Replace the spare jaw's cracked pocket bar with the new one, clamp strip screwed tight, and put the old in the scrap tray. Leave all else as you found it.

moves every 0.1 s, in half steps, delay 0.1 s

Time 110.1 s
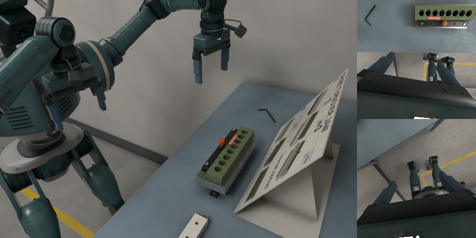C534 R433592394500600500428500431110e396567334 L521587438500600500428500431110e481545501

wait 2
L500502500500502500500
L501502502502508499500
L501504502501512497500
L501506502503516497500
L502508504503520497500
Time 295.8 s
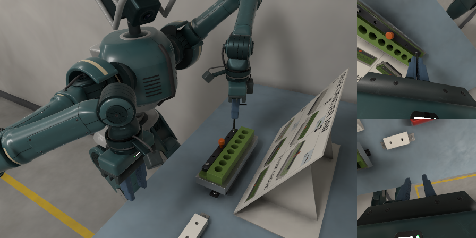C534 R471613348500600500445500417030e399582344 L536614420500600500534500594005e557537489

L500502500500612503500
L500502500500612503500
L500502500500612503500
L500500500500612503500e518530500
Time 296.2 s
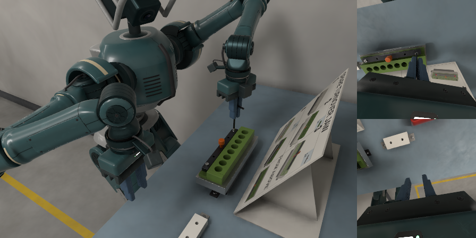C534 R471613348500600499445500417030e399582344 L536615420500600500593500538005e562544489

L500500500500614503500
L500500500500614503500
L500500500500612503500e516528500
L498500499499612504500
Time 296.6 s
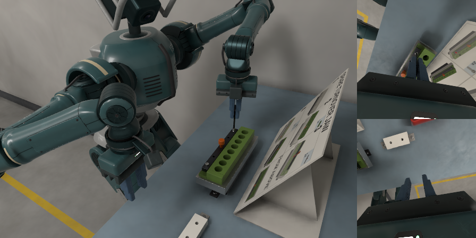C534 R471613348500600500445500417030e399582344 L536615420500600500584500446005e566550488

L498500499499614504500
L498500499500612503500e510524498
L498500499499612502500
L498500499499612502500
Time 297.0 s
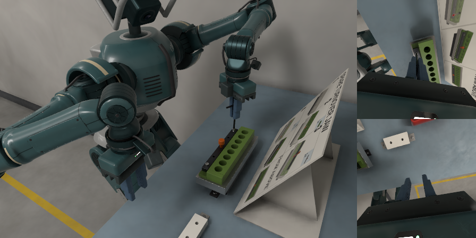C534 R471613348500600499445500417030e400582344 L536615420501600500515500401005e568556488

L498500499499614504500e508520499
L498502499502612504500
L498502499500612503500
L497500500500614503500
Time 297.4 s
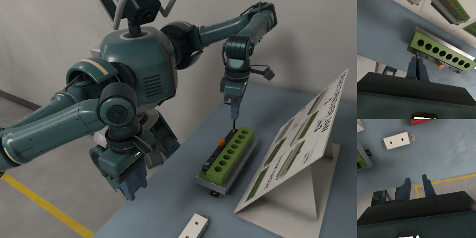C534 R471613348500600499445500417030e399582344 L536615420501600500445501417005e570561487

L499500502499606504500
L500494500500566503500
L498486499502514501500
L498488499500456500500e493476502
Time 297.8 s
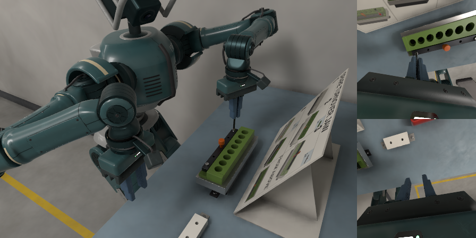C534 R471613348500600500445500417030e399582344 L536613420500600500412500452005e570564487

L500496500500412497500
L500500503500392497500
L500500500498388499500
L500500500498388499500
